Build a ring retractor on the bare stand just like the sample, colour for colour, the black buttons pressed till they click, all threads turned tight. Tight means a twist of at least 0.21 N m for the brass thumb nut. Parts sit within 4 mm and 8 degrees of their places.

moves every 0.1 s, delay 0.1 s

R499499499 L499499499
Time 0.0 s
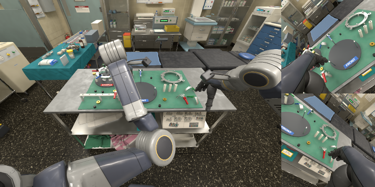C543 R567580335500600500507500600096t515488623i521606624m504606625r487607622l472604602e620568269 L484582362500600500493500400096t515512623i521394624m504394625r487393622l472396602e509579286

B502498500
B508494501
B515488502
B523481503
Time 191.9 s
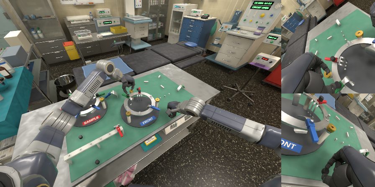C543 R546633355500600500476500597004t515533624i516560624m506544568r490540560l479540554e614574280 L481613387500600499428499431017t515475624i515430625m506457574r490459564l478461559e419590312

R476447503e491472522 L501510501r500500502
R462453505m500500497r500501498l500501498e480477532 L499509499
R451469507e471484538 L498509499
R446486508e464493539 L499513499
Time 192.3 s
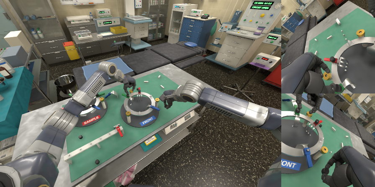C543 R529614358500600500476500597004t515533624i516560624m506544564r491541557l479541552e607564293 L482616388500600500428500431016t515475624i515430625m506457574r490460566l478461559e420591312

R455499507t501512496m500501498r499501499l500501499e467500531 L499516499
R470506506e478501519 L499519500
R486506504 L499523499t499501501
Rr500502499 L500526499t499501502
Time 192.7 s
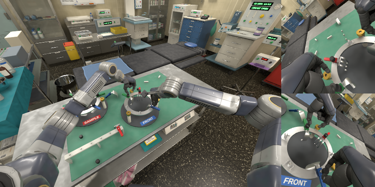C543 R518614361500600500476500597004t515534624i516561624m506545563r490541557l478542551e597563304 L482615389500600500428500431016t515475623i515430625m506457574r490459566l478461559e421591313

hold
L498527500
L498527500
hold
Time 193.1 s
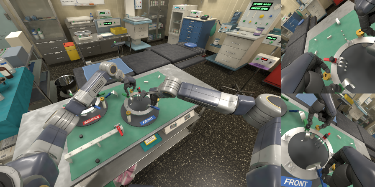C543 R518614361500600500476500597004t515534624i516561624m506545563r490543556l478542551e596563304 L482615389499600500428499431017t514476624i515430625m506457574r490459566l478461559e421590314

R499501502 Lt501501502
hold
R499503503 L498520500t501501502
R499507505499500500500 L498504500
R499510505498500499500t501506498i501494498 L495491499
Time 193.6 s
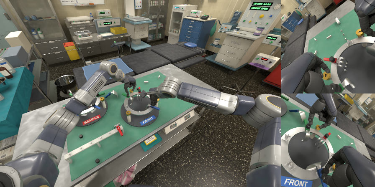C543 R517615361500600500476500597004t515534624i516561624m506545562r490543556l478542551e596564303 L482615388498600498428498431016t515475625i515430625m506457574r490459566l478461559e421589314

R500509501t500501500i500499500 L491483496502501498500t501502501e489495497
R500505496t500499500i500501500 L479478488502502498500t500500499
R500502495t500497500i500503500 L461481479501504499500
Rt500496500i500503500 L447485475501505500500
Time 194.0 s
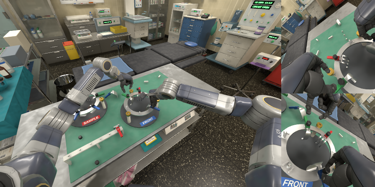C543 R517619360501600498476502597007t515531624i516563625m506545562r490543556l478542551e596565302 L472608383500600500426500433017t515476625i515430625m506457574r490459566l478461559e413589309

Rt500494500i500505500m500500502r500499502l500499501 L442488475500506500500
Rt500495500m500499506r500498504l500498504 L441489476499506500500e471501477
Rt500496500i499503500m500498507r500499503l501497504 L443490476499506500500e473499477
R500495499i499502501m500499507r500499506l501499505 L450493478499505500500e479500480
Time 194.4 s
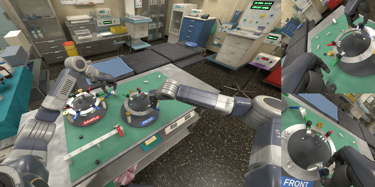C543 R518619360501600498476502597015t515526624i516568625m506544568r490541559l478540554e596565302 L447603373500600501420501439017t515476625i515430625m506457574r490459566l478461559e400591298

R500485500m500500505 L464499483499504500500e486501485
R500481506501500500500m500500502r500500503l500500503 L479503490e493502491
R499488515501500501500m500500502r500500502 L491502495500501501500
R499497518501500501500m500500502r500500502l500500502
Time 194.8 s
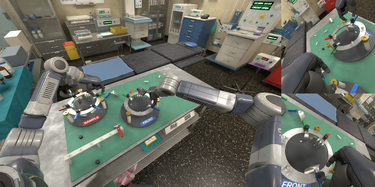C543 R517613364500600499476501597017t515525624i515569626m507543572r490541564l478539558e595563304 L436604369500600500418500443017t515476625i515430625m506457574r490459566l478461559e396592293

R499505512
R500509504501500500500
R501511500r500499501
R501513499
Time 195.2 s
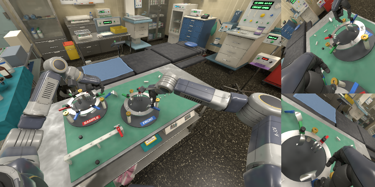C543 R516615368500600500476500597017t515524624i515569626m507543574r490541566l478539559e593565305 L436603369500600500418500443017t515476625i515430625m506457574r490459566l478461559e396592293

R501517499t500500501
R502521499
R502526500e500509499
R503529500t502498502
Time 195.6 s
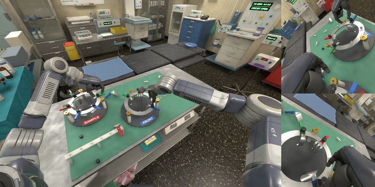C543 R516616370499600500476500597016t513526623i515569626m507543574r490540566l478539559e593565307 L436603370500600501418500443017t515476625i515430625m506457574r490459566l478461559e396592296

hold
Rt504497503
hold
Rt505496503
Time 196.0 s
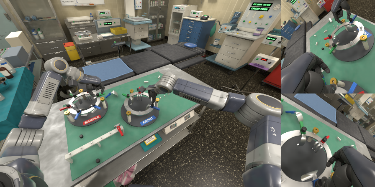C543 R516616370499600499476500597015t513526623i515569626m507543574r490540566l478539559e593565307 L436603370500600501418500443017t515476625i515430625m506457574r490459566l478461559e396592296

hold
R503529499
Rt505496503 L501502505
Rt506495503 L502503507
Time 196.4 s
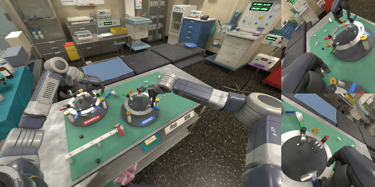C543 R516616370499600499476501597015t513526624i515569626m507543574r490540566l478539559e592565307 L436603370500600501418500443017t515476625i515430625m506457574r490459566l478461559e397592296

hold
Rt507495502 L501502504
R503530499t507495502
hold
R503529499t507495502
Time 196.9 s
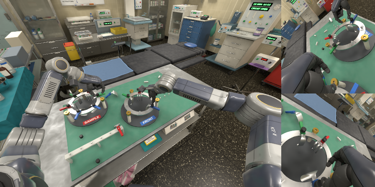C543 R516615370499600499476501597016t514525625i515569626m507543574r490540566l478539559e592565307 L437604371500600501418500443017t515476625i515430625m506457574r490459566l478461559e397592296

R503517499t508495502
R503503499
R501499499t507493501
R500500497t504495500
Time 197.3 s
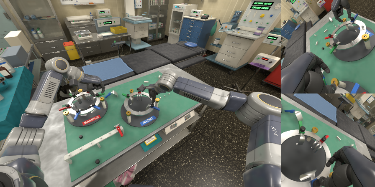C543 R517614368500600498476502597020t520521626i515569626m507543574r490540566l478539559e593564304 L437604370500600500418500443017t515476625i515430625m506457574r490459566l478461559e397592293

R500505495t501498499
R501511495t499500499
R501516497t498500500e501505499
R502520499t498500500
